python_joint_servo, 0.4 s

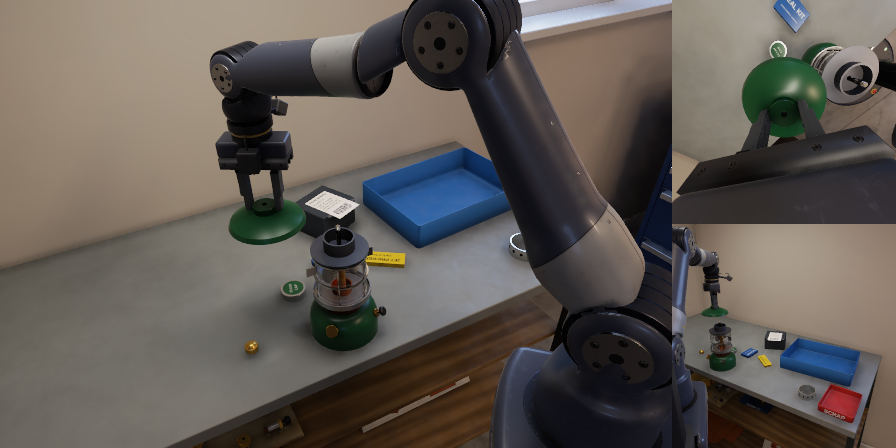R joints 17 42 57 0 81 -118, 584 -166 283, -1 0 -100, -98 -18 1, 41. Torso joints 543. Base. Camera 231 449 710, 28 -77 -57, -95 -31 -6
arm.servo_j([0.305, 0.738, 0.987, -0.006, 1.421, -2.054])
arm.gripper.move(0.041)
torso.move(0.543)
base.move(0.000, 0.000, 0.000)

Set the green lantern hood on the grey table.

arm.servo_j([0.261, 0.983, 0.764, 0.001, 1.395, -1.978])
arm.gripper.move(0.034)
